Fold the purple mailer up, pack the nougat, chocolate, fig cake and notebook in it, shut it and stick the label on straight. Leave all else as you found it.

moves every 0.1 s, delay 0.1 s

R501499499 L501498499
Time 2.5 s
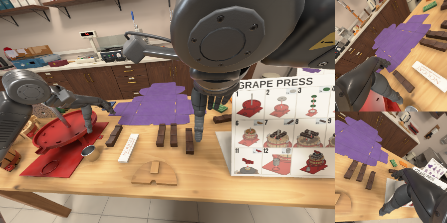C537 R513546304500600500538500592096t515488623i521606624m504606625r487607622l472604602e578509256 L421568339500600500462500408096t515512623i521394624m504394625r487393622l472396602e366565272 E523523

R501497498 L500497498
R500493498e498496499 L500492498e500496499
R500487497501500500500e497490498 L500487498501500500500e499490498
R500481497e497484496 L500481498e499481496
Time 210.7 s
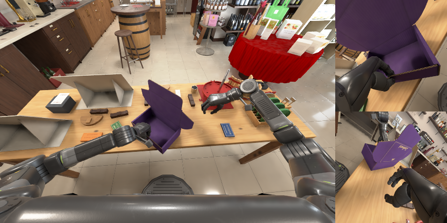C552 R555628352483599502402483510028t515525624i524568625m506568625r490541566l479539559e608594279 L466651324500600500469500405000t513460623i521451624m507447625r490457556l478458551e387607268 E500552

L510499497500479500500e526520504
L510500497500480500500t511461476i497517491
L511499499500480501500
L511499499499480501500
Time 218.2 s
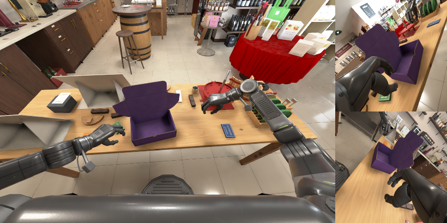C552 R555627353483599502402483510028t515525624i524568625m506568625r490541566l479539559e608594282 L435629314519594529446535423029t515476624i524432625m506431625r490460566l479461560e359562235 E500552

B546492547
B554491555
B557490558
B555491556
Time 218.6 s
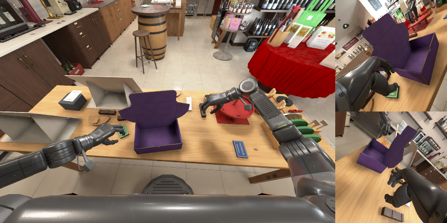C552 R555628353483598501402483510028t515525624i524568625m506568625r490541566l479539559e607594280 L435629313519594528446534423029t515476624i524432625m506431625r490460566l479461560e358562233 E500552

B549492550
B539494540
R498498497501500500500 B526496528
R499497496 B513498514
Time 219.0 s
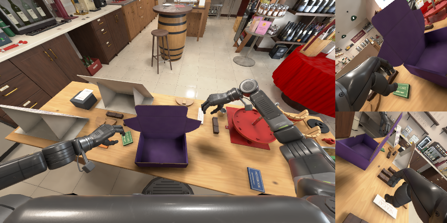C552 R555628351483598501402483510028t515525624i524568625m506568625r490541566l479539559e608594277 L435630312519594528446534423029t515476624i524432625m506431625r490460566l479461560e358562231 E500552

hold
hold
R500499498
hold
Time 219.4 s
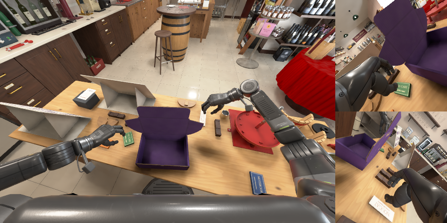C552 R555628352483598502402483510028t515525624i524568625m506568625r490541566l479539559e608594280 L435629313519594529446534423029t515476624i524432625m506431625r490460566l479461560e359562234 E500552

hold
hold
hold
hold
